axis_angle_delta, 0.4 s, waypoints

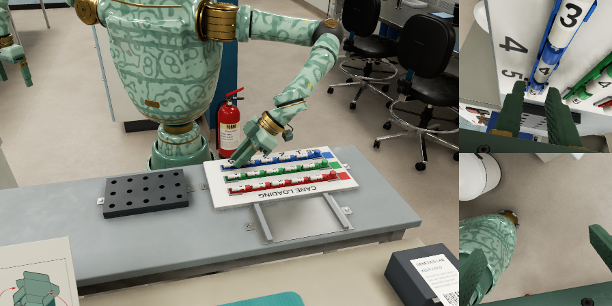R 319 -430 966, 0 0 -100, 0 -100 0, 110. L 352 404 887, 37 -54 -76, 82 58 -1, 23. Base. Camera 1077 692 1457, -75 -32 -57, -39 92 0

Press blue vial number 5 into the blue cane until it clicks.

right position: 0.0 0.0 0.0
left position: -0.1 0.1 0.8
base: 0.0 0.0 0.0
